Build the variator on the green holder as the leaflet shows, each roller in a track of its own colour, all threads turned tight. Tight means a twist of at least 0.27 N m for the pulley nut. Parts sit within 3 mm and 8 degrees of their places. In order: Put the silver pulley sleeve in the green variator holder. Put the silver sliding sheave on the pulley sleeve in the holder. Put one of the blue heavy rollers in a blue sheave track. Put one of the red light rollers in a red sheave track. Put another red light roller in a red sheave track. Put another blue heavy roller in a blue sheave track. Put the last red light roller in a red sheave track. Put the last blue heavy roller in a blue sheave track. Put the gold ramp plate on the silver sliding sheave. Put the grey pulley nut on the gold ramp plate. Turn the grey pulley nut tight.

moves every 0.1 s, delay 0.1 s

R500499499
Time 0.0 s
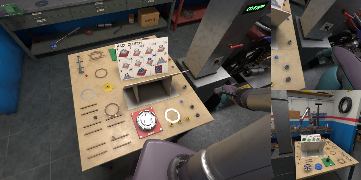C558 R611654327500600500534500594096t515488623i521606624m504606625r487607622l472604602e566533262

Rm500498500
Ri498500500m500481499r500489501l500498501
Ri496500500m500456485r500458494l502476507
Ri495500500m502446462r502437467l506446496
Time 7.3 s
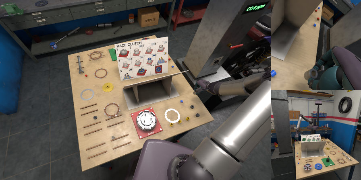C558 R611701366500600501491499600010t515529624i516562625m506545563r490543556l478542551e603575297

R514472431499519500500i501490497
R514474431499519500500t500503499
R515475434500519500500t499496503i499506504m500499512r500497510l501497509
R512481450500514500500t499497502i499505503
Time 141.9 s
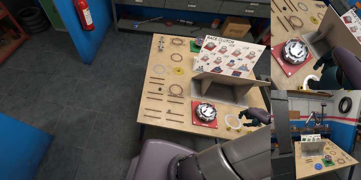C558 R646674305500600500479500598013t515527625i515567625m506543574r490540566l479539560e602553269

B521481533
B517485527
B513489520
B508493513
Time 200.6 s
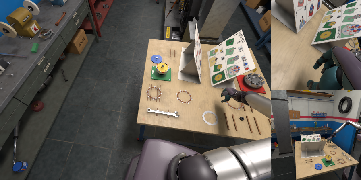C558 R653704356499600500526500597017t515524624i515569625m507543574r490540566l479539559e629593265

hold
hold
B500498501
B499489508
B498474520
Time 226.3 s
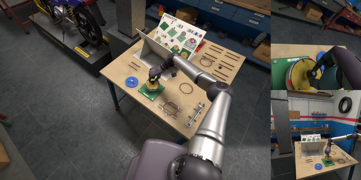C558 R535701390497600500401497486006t515533624i516562624m507545563r489543556l478542551e593625318

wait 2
R499500499
R500499499
R500500499
hold
R500502498
hold
R500501499
R501500500
R501500499
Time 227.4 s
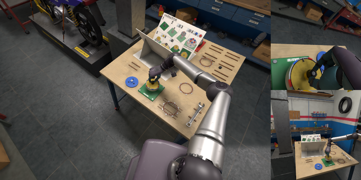C558 R535701390497600500401497486006t515533624i516562624m507545563r489543556l478542551e593625319

hold
R501501499
hold
hold
R502500499
hold
hold
R502500498
R501501498
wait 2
R503500498
R504500498
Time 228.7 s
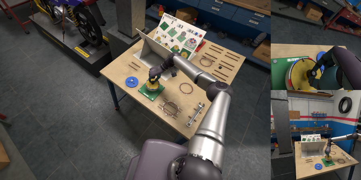C558 R535701390497600500401497485006t515533624i516562624m507545563r489543556l478542551e593625319

R504499497
R503498497
R501499498
R500500498
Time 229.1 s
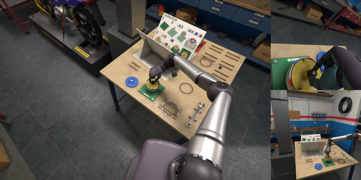C558 R536700390497600500401497485005t515534623i515563625m507545563r489543556l478542551e593624318

hold
R500501498
hold
R501502498
R502501497
R502500496
R501499496
R499499498
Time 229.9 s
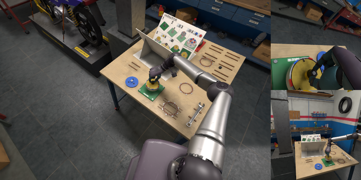C558 R536701390497600500401497486005t515534623i515563625m507545563r489543556l478542551e593624318

R499500499t503508498
R499501499
R500502498
R500502498
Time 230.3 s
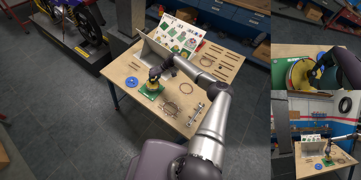C558 R535701390497600500401497486006t515533624i516562625m507545563r489543556l478542551e593624318

R500502497
R500500496
R500500498
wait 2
R499501498
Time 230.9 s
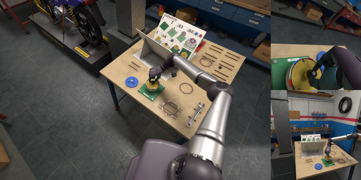C558 R535701390497600500401497486006t515533624i516562624m507545563r489543556l478542551e593624318

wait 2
R499500497
R498500497
R498499497
R499498499
R500499499t503510497i501491498
R500500499
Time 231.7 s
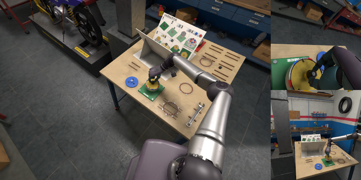C558 R535700390497600500401497486006t515532624i516561624m507545563r489543556l478542551e593624318

R500501499
hold
R499502498
R499501498
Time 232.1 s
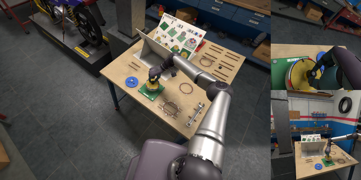C558 R535701390497600500401497485006t516532624i515561625m507545563r489543556l478542551e592624319

R499500499
R499499500
hold
R500498500
R500498501
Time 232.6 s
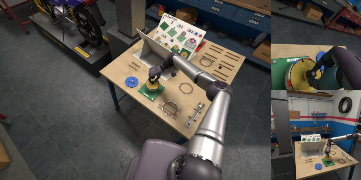C558 R535700390497600499401497485006t517532624i516561625m507545563r489543556l478542551e592624319

hold
R502498501t499511497
R501498500
R500499499
R500500499
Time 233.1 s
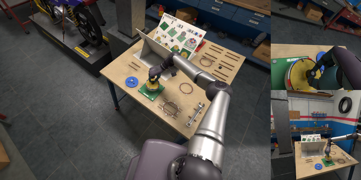C558 R535700390497600499401497485006t517532624i515561625m507545563r489543556l478542551e592624319

R500501499
R500502499
hold
R500502500
R501501501
R503500501
R501499500
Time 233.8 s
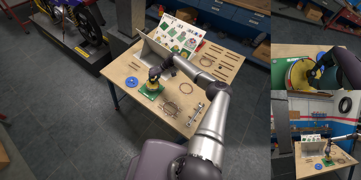C558 R535701391497600499401497485006t517532624i515561625m507545563r489543556l478542551e592624319

R500500499
Rt498509498
R500501499
R500502499
R501501499
R502500500
hold
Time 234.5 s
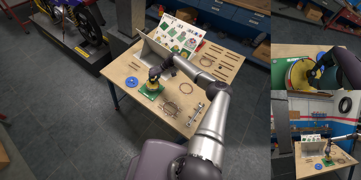C558 R535701390497600499401496485006t516532624i515562625m507545563r489543556l478542551e592624319

R502500499
R502501499
R502502499
hold
R503501499
R504500499
R505500499
R506499498
R503499498
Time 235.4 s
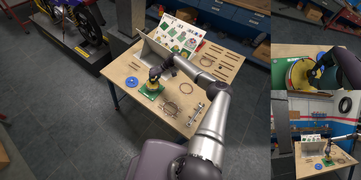C558 R535700390496600499401496485006t516533624i515563625m507545563r489543556l478542551e592624319

R501500499t499507497i502488496
hold
R500501499
R501501499
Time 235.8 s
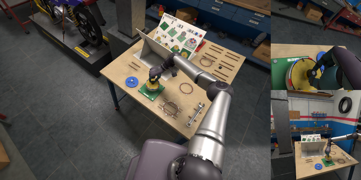C558 R535700390496600499401496485006t515533624i515562625m507545563r489543556l478542551e593624318

hold
R503502498
hold
R505501498
R505500497
R502499498
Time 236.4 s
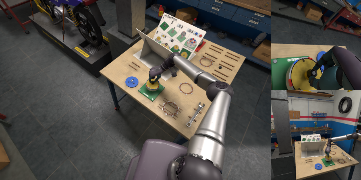C558 R535701390496600500401496486006t515533623i515563625m507545563r489543556l478542551e593624319

R501500498
R500501498
hold
R501502498
hold
R502501497
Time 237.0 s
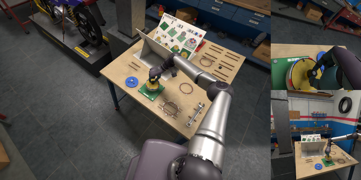C558 R535701390496600500401496486006t515533623i515563625m507545563r489543556l478542551e593624318

R502500496
R501500497
hold
R500501498
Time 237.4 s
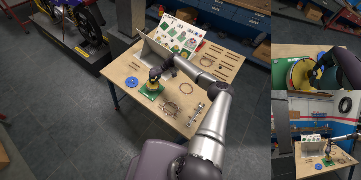C558 R535701389496600500401496486006t514533623i515563625m507545563r489543556l478542551e593624318

R500502498
hold
R501501497
R500500497t502508499
hold
R500501498
R500502498
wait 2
R500501497
Rt502509497
R500501498
hold
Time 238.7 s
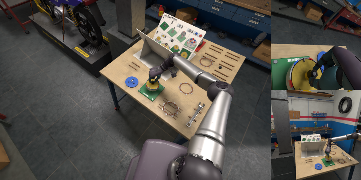C558 R535701389497600500401497486006t514532624i515561625m507545563r489543556l478542551e593624318

hold
hold
R500502498
R500503498
hold
hold
R500502497
Rt503510498i501491498
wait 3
R499502497499511500500
R499502498499524500500
